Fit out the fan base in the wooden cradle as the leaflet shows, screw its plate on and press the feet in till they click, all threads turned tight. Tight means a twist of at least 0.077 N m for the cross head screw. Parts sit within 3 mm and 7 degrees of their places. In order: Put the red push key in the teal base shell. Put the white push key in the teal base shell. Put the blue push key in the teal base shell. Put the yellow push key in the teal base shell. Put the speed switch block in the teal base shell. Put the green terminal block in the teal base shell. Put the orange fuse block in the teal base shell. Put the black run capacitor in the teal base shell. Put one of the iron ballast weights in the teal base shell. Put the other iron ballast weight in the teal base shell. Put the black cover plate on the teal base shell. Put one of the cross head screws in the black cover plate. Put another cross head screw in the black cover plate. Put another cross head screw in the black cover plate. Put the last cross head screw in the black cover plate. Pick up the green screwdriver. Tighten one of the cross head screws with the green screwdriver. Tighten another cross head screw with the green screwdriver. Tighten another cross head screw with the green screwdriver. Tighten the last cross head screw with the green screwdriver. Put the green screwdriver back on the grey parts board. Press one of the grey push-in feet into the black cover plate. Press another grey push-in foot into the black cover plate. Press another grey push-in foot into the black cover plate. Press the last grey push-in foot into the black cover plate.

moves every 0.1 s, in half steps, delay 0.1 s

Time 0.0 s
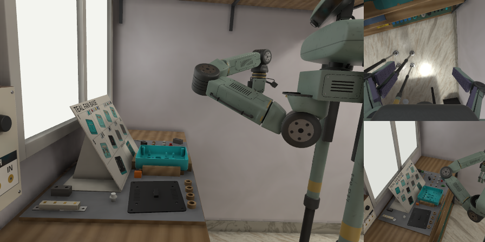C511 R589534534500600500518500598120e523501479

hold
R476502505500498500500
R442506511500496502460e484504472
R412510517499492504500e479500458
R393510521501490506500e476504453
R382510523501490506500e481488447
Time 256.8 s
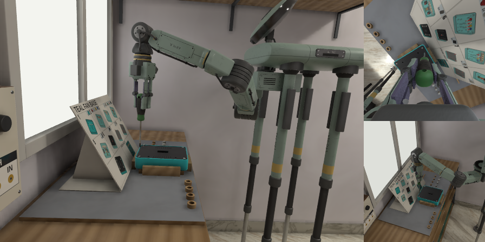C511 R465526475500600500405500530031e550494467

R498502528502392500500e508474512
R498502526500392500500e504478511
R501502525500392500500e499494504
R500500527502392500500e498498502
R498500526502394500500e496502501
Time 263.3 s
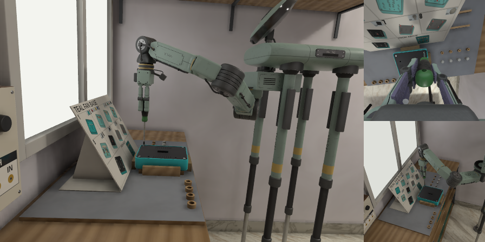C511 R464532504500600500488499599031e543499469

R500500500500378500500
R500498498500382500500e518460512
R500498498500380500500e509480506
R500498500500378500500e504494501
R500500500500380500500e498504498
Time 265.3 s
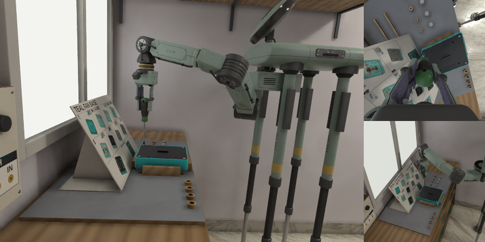C511 R464533504500600500595500470031e545493470

R500504500500578498500
R500502500500612498500e489524493
R502502500502620498500
R502502500502618498500
R500502500500620498500e489526493
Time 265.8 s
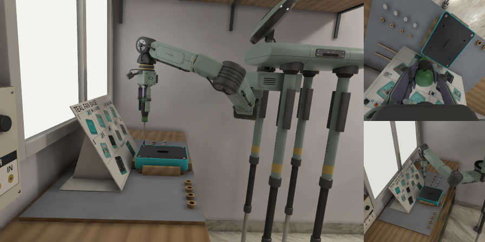C511 R464533504500600500533500405031e542500468

R500502500500618498500e498506498
R500502500502616498500
R500502498502616498500e504498499
R500502500500618498500
R500502500500620500500e502498500
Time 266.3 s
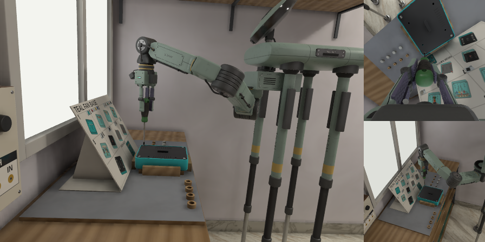C511 R464533504500600500431500428031e542501468

R498502500500618498500e500502500
R498502500502620498500e500500500
R500502500500618498500e500498500
R500502502500620500500e498504500
R500502500500618500500e502498500
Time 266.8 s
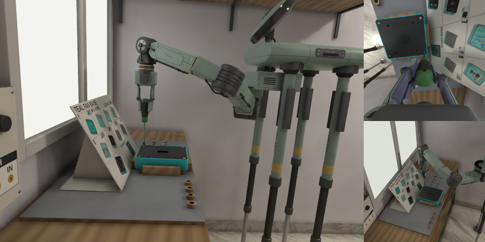C511 R464533504499600500404500528031e542501468

R498502502500620498500
R498502502500618498500e502498500
R500502502500620500500e500498500
R500502500500618500500
R500502502500616500500e489526495
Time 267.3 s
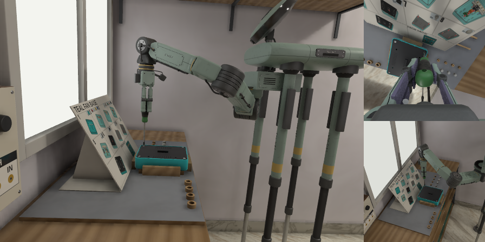C511 R464533504500600500482500598031e541502468

R500502502500612500500e500502500
R500502500502570500500
R500502500
hold
hold
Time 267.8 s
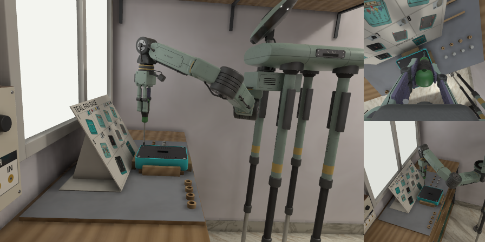C511 R464533504500600500535500594031e541503468

R500498502500494500500
R500494500500482500500
R500494500502442500500
R500496500502402500500e515468505
R500498498500384500500
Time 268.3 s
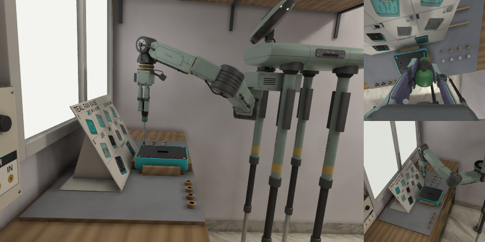C511 R464533504500600501495499600031e543499468

R500498498500378500500
R500500500500378500500
R500500500500380500500e508476508
R500498498500380500500e505486505
R502500500500380500500e500502500
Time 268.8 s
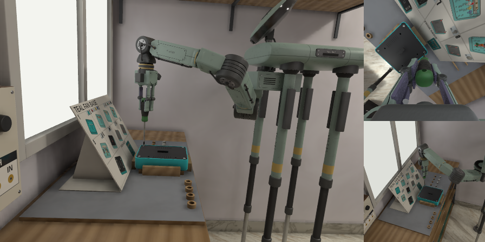C511 R464533504500600500408500539031e545492471

R502500500500380500500
R500500500500380500500e498502500
R500498500500376500500e500502498
R500500500500378500500e497508497
R502500500500380500500e502496500
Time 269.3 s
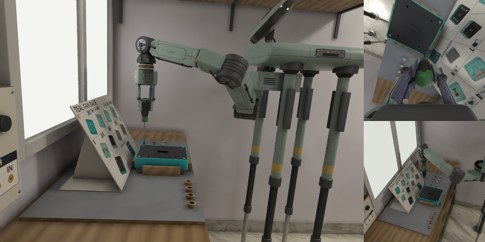C511 R464533504501600500425501434031e545492470

R502500502500380500500e500500500
R500498502500380500500e498504500
R500500502500378500500e498504500
R500500500500378500500e502498500
R500500500500380500500e502496500
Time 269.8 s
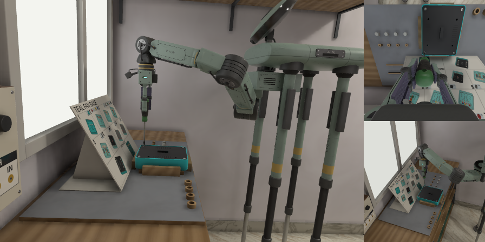C511 R464533504501600501526500404031e545492470

R500498500500378500500e498504498
R500500500500380500500e500500500
R500504500500400500500e503494503
R500506500500434500500e497512495
R500504502500508500500
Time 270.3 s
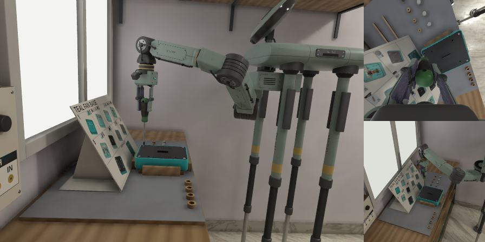C511 R464533504500600500593500464031e545493470

R500504502500578498500
R500502500500610498500
R502502498502616500500
R502502498502616500500
R500502500500616498500e497510497
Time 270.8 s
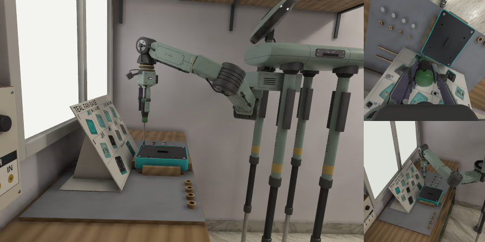C511 R464533504500600500528500404031e542501468

R498502500500616498500e500498502
R500502500500618498500e500502500
R500502500502616498500e500500500
R500502500500616498500
R500502500500618498500e500502500
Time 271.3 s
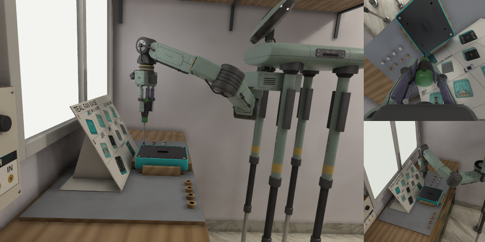C511 R464534504500600500429500430031e542501468

R500502500500618498500e500500500
R500502500502616498500e502500498
R498502500500618498500e500500500
R498502500500618498500e496506499
R498502500500616498500e502498500
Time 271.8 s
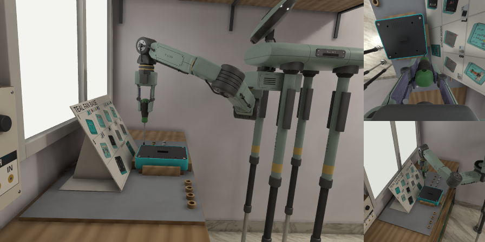C511 R464534504500600500405500531031e542501468

R500502502500616500500
R500502502500616500500e502498500
R500502502500618500500e500498500
R500502500500616500500
R500502502500620500500
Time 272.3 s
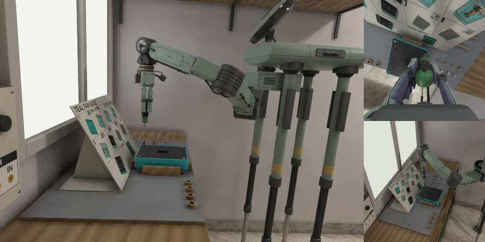C511 R464534504499600500482500598031e541502468

R498502500500610498500e498506500
R500502500502568498500e508488502
R500502500502524500500
hold
hold
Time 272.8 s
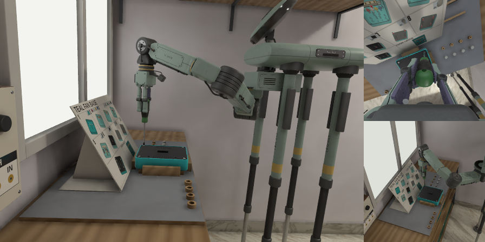C511 R464534504500600500535500594031e541502468

R500498500500494500500
R500494500500480500500
R500494500502442500500
R500496500502402500500
R500498500500382500500
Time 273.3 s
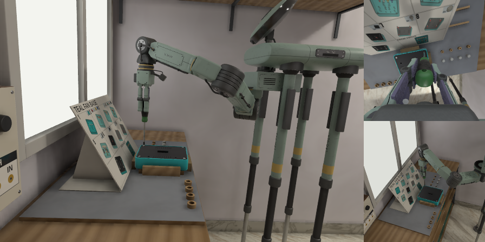C511 R464533504500600501495499600031e542499468

R500498498500378500500e518458510
R500500498500378500500
R502500498500380500500e507484506
R500500500500378500500
R500500500500382500500e500500500
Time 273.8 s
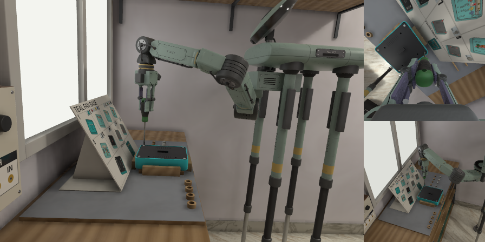C511 R464533504500600500408500539031e546492471

R502498500500378500500e500500498
R502500500500380500500e498506498
R500498500500382500500e500498502
R500498502500380500500e498502500
R500500500500380500500e504494501
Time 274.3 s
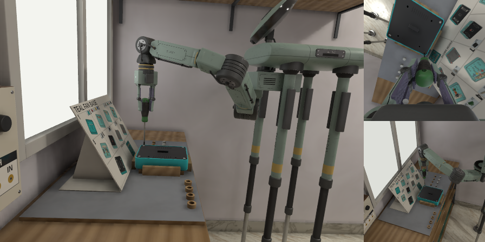C511 R464533504501600500425501434031e545492470

R500500500500378500500e500500500
R502500500500376500500e500504498
R502500502500378500500e500502500
R500500502500380500500e500498500
R500498502500382500500e498498502
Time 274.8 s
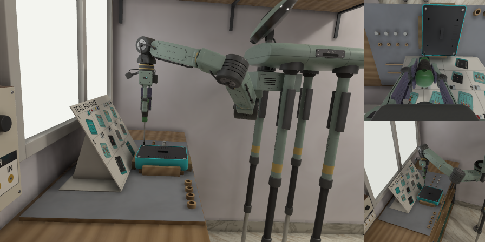C511 R464533504500600501527501404031e546492470

R500500500500378500500e496504499
R500500500500384500500e500500500
R500504500500402500500
R500506500500432500500e495510497
R500504500500508500500
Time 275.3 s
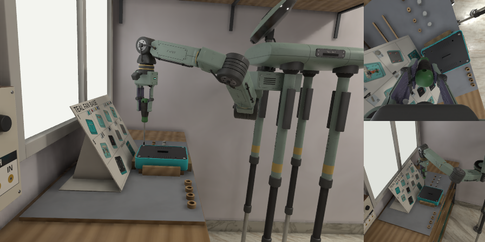C511 R464533504500600500593500464031e546492470

R500504500500578498500
R500502500500608498500
R500502500502616500500
R500502498502616500500
R500502500500618500500e493518496
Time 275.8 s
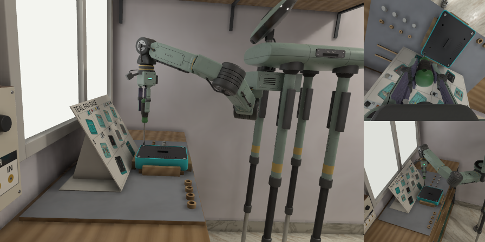C511 R464534504500600500530500404031e542501468

R500502500500616500500e500498500
R500502500500616498500
R500502500502614498500e502498500
R500502500500616498500
R500502500500618498500e504496501
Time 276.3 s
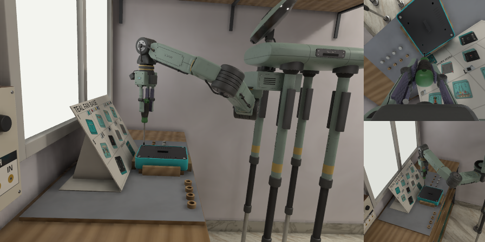C511 R464534504500600500430500428031e542501468

R498502500500616498500e500498500
R498502500502616498500e497508497
R500502500500616498500e500500500
R500502500500616500500
R500502500500616500500e502498500
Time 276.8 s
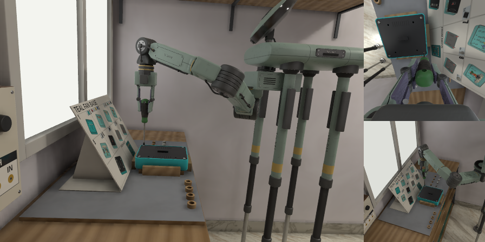C511 R464534504500600500404500528031e542502468

R498502502500616498500e500498502
R500502502500614500500e502496500
R500502502500618500500e500500500
R500502500500612500500
R500502502500600500500
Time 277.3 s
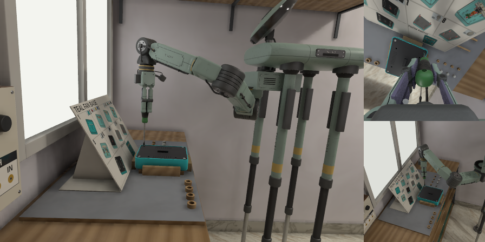C511 R464534504499600500477500597031e542502468

R500502502500586498500
R500502500502562500500
R500502500502542500500
R500502500502524500500
hold
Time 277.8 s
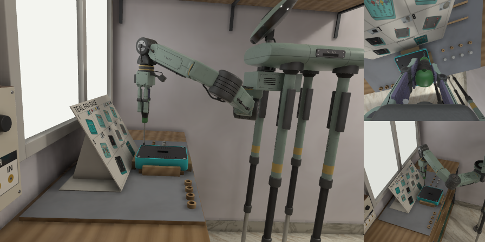C511 R464534504500600500526500596031e540506467

hold
R500498502500498500500
R500494502500486500500
R500494500500452500500
R500496500502418500500e512474503
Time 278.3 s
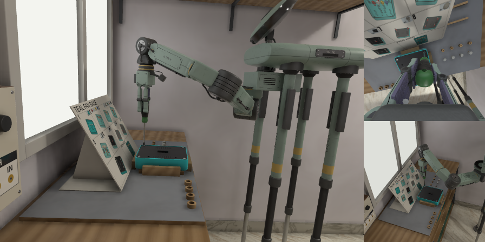C511 R464533504500600500511500599031e540505467

R500498498502402500500
R500498498500400500500
R500500498500400500500
R500500500500398500500
R500500500500398500500
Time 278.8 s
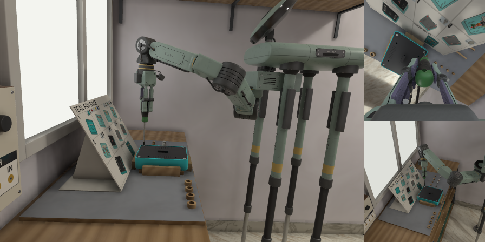C511 R464533504500600500428500569031e543497469

R502500500500406500500
R500502500500430500500
R500506500500462500500e509484504
R500506500500498500500
R500502500500526500500
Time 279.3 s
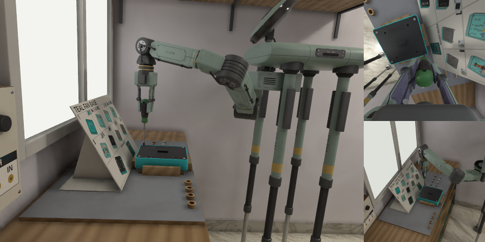C511 R464534504500600500404500526031e545492470

R500502500500536500500
R500502500500536500500
R500502500500524500500
R500502500500514500500
hold
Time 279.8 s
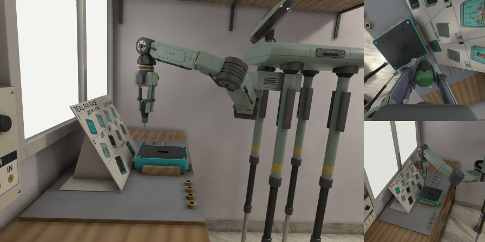C511 R464534504500600500411500545031e545494469

hold
R500500500500496500500
R500498500500488500500
R500492500500488500500
R500484502
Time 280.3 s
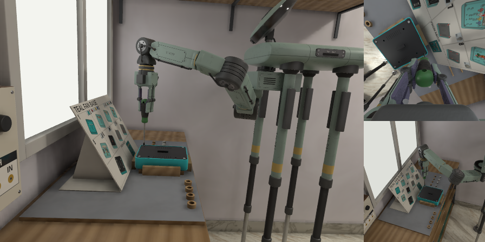C511 R464533504500600500408500540031e545494470

R496472507500504498500
R494466519501512496500
R485482546499522494500
R476506570500532492500
R467524591502542490500
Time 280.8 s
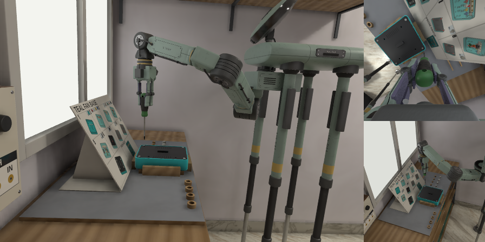C511 R461529513504600500416504553031e537492475

R465530601505548489500
R464528607505554487500
R463524609507554487500
R463522610509556486500
R464522607509554486500
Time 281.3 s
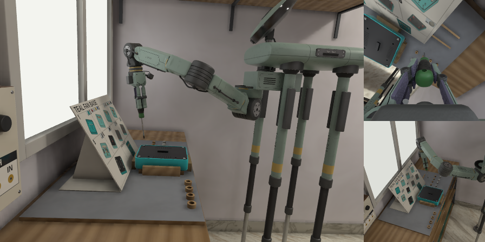C511 R451536541517598500451508587031e513499493

R463522610511554486500
R464522607513550489500e444512602
R469528593512544491500e460504594
R475534576510536494500
R484540544507522497500
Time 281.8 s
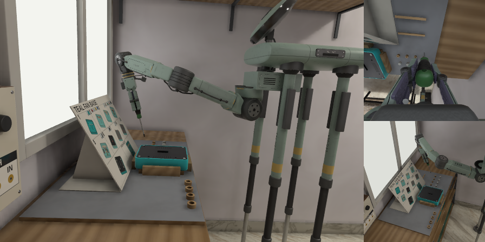C511 R442544567529596500494502600031e499504519

R493542515504510499500
R498526500
R500508498
R500498500500500500500
R500498500
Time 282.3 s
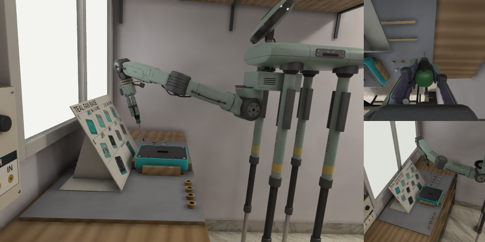C511 R442549570529596501499500600031e497507520

R498502500
R488510499500500502500
R474518498501500506500
R459526499499500512500
R447532498498500518500
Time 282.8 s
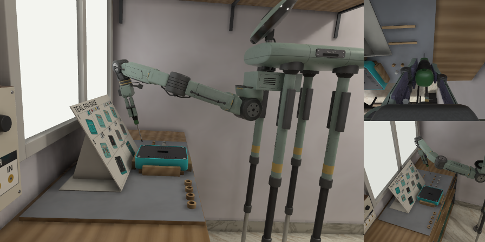C511 R436552569526597501499499600032e496509522

R443544499498500520500
R447550498499500520500
R451556499500500518500
R457562499500500518500
R461562499500500518500
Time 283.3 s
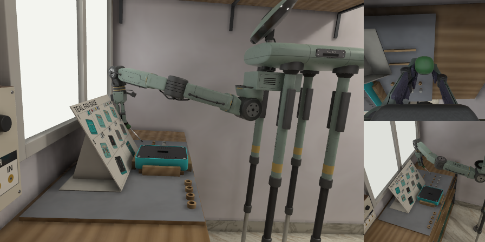C511 R423564569510600501499500600031e495514524

R467560501499500520500
R473562500500500518500
R480562499500500518500
R486558499500500516500
R490550500501500515515
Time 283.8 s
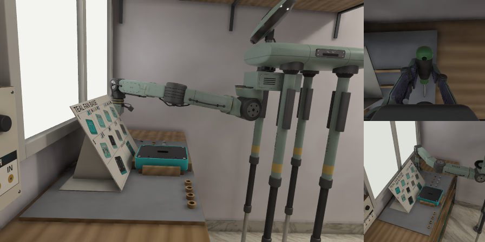C511 R416580569494600500499500600031e495520519

R496530499
R498512500
R500500500
hold
hold
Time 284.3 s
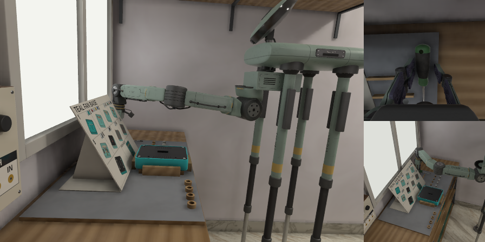C511 R415584569491600500499499600046e495522517

hold
hold
R505466497498502500500
R514434491498504500487
R535428479500506498500
R559448466501506496500
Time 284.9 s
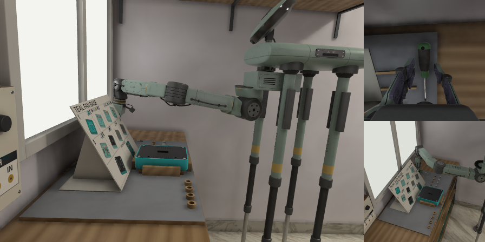C511 R419573567491600500501500600041e497516513

R578472454499506496500
R594490446499508496500
R604500441499510494500
R604502441499510494500
R604502439499508494500e570484417
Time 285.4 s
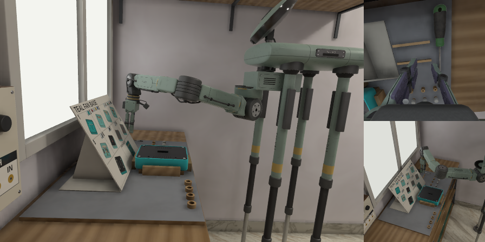C511 R443570553493600500509501600034e511511489

R604500439499508494500
R604500439500508492500
R602500441500510492500
R601500443501510494500
R598502446501508494500
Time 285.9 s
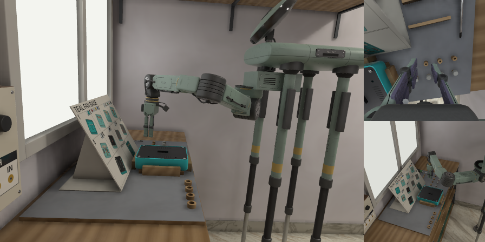C511 R471569537497600500517500599034e533509470

R580516455499506494500
R557534468499504496500
R533548481501504496500
R514546493
R502528500
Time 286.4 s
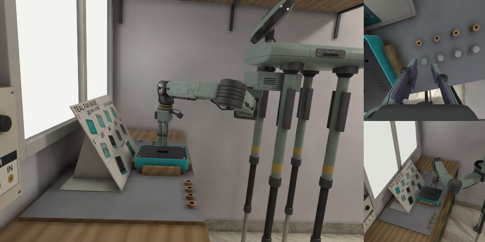C511 R484578530500600501521499598034e545513462

hold
R500500500
hold
R500502500
R498512500
R498522500
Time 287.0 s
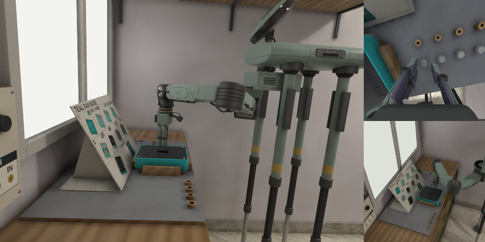C511 R484580530500600501521499598034e544514462

R498524498
R500520500
R500512500
hold
hold
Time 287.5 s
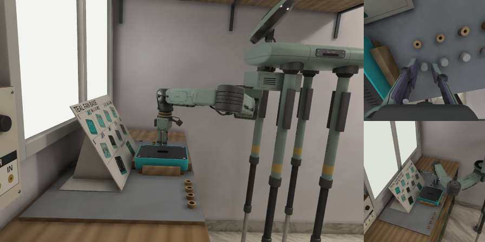C511 R484584530500600501521499598034e544516462

R500500500498500500475
hold
R500500500500500500500
hold
hold
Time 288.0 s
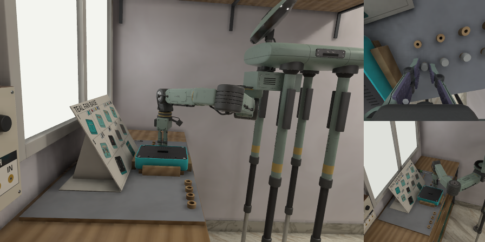C511 R484584530500600500521500598017e544516462

hold
hold
hold
hold
hold
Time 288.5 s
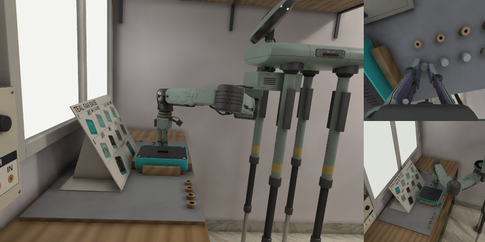C511 R484584530500600500521500598017e544516462

R500468500500498500500
R500434500500496500500
R503414497500492500500
R506414491500488500500
R511434480500488500500
